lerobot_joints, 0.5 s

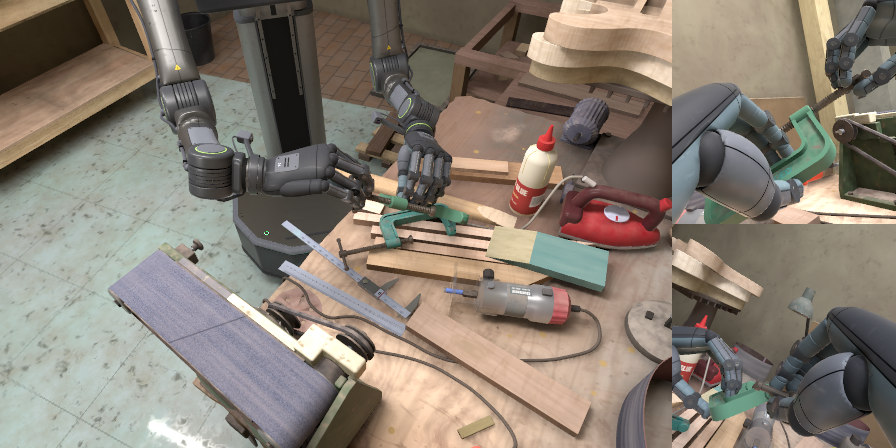R joints 46 -1 64 77 -72 -59, 726 96 945, 1 68 -73, 23 71 66, 9, tips 18 45 148, 25 67 149, 5 76 149, -15 63 145, -33 73 130. L joints 4 5 104 39 -20 -9, 687 200 858, 73 -43 -54, -65 -17 -74, 20, tips 18 -38 148, 24 -76 148, 5 -75 149, -15 -74 145, -33 -73 129. Torso joints 721. Camera 1290 10 1495, -66 5 -75, 16 99 -7
{"right_j1.pos": 46.0, "right_j2.pos": -1.0, "right_j3.pos": 64.5, "right_j4.pos": 76.5, "right_j5.pos": -72.3, "right_j6.pos": -58.6, "right_grip.pos": 8, "right_thumb_x.pos": 18.3, "right_thumb_y.pos": 44.6, "right_thumb_z.pos": 148.2, "right_index_x.pos": 24.7, "right_index_y.pos": 66.8, "right_index_z.pos": 149.2, "right_middle_x.pos": 4.8, "right_middle_y.pos": 75.9, "right_middle_z.pos": 149.3, "right_ring_x.pos": -15.2, "right_ring_y.pos": 63.0, "right_ring_z.pos": 145.4, "right_little_x.pos": -33.0, "right_little_y.pos": 72.7, "right_little_z.pos": 130.2, "left_j1.pos": 4.3, "left_j2.pos": 4.6, "left_j3.pos": 103.9, "left_j4.pos": 39.5, "left_j5.pos": -20.2, "left_j6.pos": -9.1, "left_grip.pos": 17, "left_thumb_x.pos": 17.9, "left_thumb_y.pos": -37.6, "left_thumb_z.pos": 148.1, "left_index_x.pos": 24.1, "left_index_y.pos": -75.7, "left_index_z.pos": 148.4, "left_middle_x.pos": 5.3, "left_middle_y.pos": -74.6, "left_middle_z.pos": 148.8, "left_ring_x.pos": -14.9, "left_ring_y.pos": -73.6, "left_ring_z.pos": 144.7, "left_little_x.pos": -32.7, "left_little_y.pos": -72.9, "left_little_z.pos": 129.3, "t1.pos": 720.7}

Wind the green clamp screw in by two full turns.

{"right_j1.pos": 43.0, "right_j2.pos": -2.6, "right_j3.pos": 71.5, "right_j4.pos": 61.9, "right_j5.pos": -67.2, "right_j6.pos": -1.8, "right_grip.pos": 0, "right_thumb_x.pos": 20.3, "right_thumb_y.pos": 70.2, "right_thumb_z.pos": 138.4, "right_index_x.pos": 23.7, "right_index_y.pos": 51.9, "right_index_z.pos": 144.0, "right_middle_x.pos": 4.8, "right_middle_y.pos": 68.4, "right_middle_z.pos": 146.3, "right_ring_x.pos": -14.3, "right_ring_y.pos": 63.2, "right_ring_z.pos": 143.8, "right_little_x.pos": -33.0, "right_little_y.pos": 70.8, "right_little_z.pos": 129.3, "left_j1.pos": 4.2, "left_j2.pos": 4.6, "left_j3.pos": 104.0, "left_j4.pos": 40.1, "left_j5.pos": -19.8, "left_j6.pos": -9.6, "left_grip.pos": 4, "left_thumb_x.pos": 22.0, "left_thumb_y.pos": -67.7, "left_thumb_z.pos": 137.1, "left_index_x.pos": 24.4, "left_index_y.pos": -58.5, "left_index_z.pos": 142.4, "left_middle_x.pos": 5.6, "left_middle_y.pos": -67.6, "left_middle_z.pos": 145.9, "left_ring_x.pos": -14.3, "left_ring_y.pos": -71.7, "left_ring_z.pos": 143.5, "left_little_x.pos": -32.8, "left_little_y.pos": -72.9, "left_little_z.pos": 129.3, "t1.pos": 720.9}
